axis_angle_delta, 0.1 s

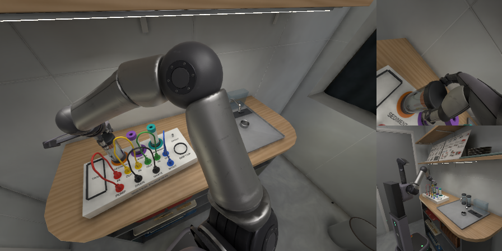R 543 -30 1035, -1 1 -100, 94 -34 -1, 61, tips 12 3 105, 20 77 105, 6 77 105, -8 36 47. Base. Head -43 45. Camera 111 -55 1411, 52 -48 -70, -68 -74 0

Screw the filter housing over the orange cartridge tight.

position: 0.0 0.0 0.0; rotation: 0.01 -0.01 1.00 31.8; gripper: 6.6; thumb: 0.0 -0.3 0.0; index: 0.0 0.1 0.0; middle: 0.0 0.2 0.0; ring: 0.0 -0.1 0.3
base: 0.0 0.0 0.0
